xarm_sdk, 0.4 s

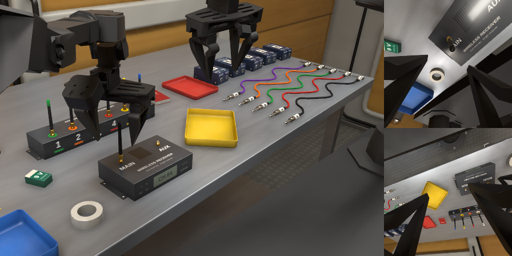R 281 -62 1084, 9 -6 -99, 1 100 -6, 66. L 370 111 962, -3 -1 -100, -85 -53 4, 66. Camera -161 445 1305, 63 -63 -46, -69 -72 5
right.set_servo_cartesian([280.8, -61.7, 1084.4, -176.6, 4.9, 179.5])
right.set_gripper_position(850)
left.set_servo_cartesian([370.3, 110.6, 961.9, 178.0, 0.4, -57.8])
left.set_gripper_position(850)

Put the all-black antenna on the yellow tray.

right.set_servo_cartesian([294.0, 6.5, 1034.8, -177.7, 18.1, 180.6])
left.set_servo_cartesian([325.7, 160.7, 1024.8, 178.0, 0.2, -58.1])
